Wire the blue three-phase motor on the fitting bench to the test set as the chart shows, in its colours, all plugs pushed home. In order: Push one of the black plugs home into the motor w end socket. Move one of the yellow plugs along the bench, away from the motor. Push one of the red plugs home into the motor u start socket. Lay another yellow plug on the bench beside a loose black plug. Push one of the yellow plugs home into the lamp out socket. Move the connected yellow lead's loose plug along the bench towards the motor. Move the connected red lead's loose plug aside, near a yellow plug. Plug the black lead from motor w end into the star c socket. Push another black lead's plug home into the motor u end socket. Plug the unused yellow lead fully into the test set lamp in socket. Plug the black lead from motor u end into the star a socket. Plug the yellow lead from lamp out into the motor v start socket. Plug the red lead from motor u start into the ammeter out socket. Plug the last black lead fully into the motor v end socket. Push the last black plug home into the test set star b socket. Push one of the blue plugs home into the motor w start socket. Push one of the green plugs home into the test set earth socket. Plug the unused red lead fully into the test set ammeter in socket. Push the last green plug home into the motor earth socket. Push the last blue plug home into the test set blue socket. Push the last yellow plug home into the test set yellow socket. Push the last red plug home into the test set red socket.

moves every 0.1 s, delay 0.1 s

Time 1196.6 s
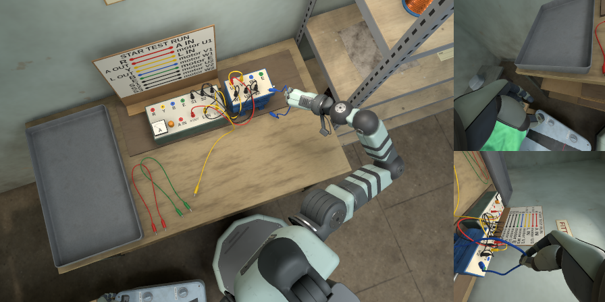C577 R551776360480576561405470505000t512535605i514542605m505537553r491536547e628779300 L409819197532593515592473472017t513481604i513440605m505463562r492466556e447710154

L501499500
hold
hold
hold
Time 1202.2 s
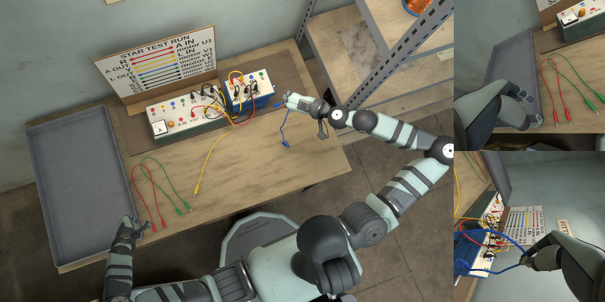C577 R550779359480576561405469507000t512535605i514542605m505537553r491536547e649741304 L423819259536593500573472437017t513481604i513440605m505463562r492466556e440710203

R476499496501495500500 B499496479
R476499497501495500500 B499496479
R478499498500496500500 B499497479
R479499497500496500500 B499497480
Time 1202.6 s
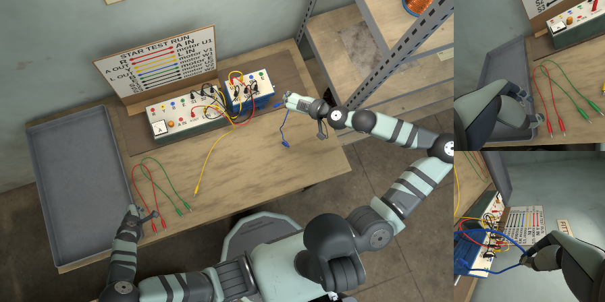C577 R550779359480576562405470507000t512535605i514542605m505537553r491536547e648736304 L428819267536593498568473432017t513481604i513440605m505463562r492466556e441710211

R479499497500496500500 B500497481
R479499497500496501500 B500497482
R481499498500496501500 B499497482
R483499497500497500500 B499497484
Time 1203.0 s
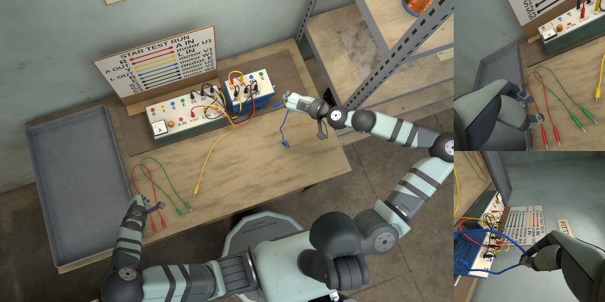C577 R549779359480576562405469506000t512535605i514542605m505537553r491536547e647732304 L432819275535593496564472429017t513481604i513440605m505463562r492466556e442710218

R485499497500497500500 B500498485
R486499498500497500500 B500498486
R486500498500498500500 B499498487
R487500498501498500500 B499498489
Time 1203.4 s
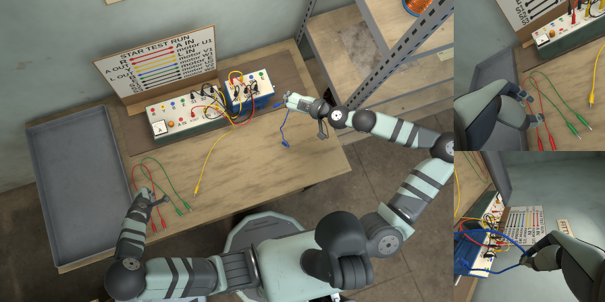C577 R550779359480576561405469507000t512535605i514542605m505537553r491536547e647730303 L436819280535593494561473426017t513481604i513440605m505463562r492466556e443710223

R490499498501498500500 B500499490
R492498498500498500500 B500499491
R492499498 B500499493
R494500499500499500500 B500499494
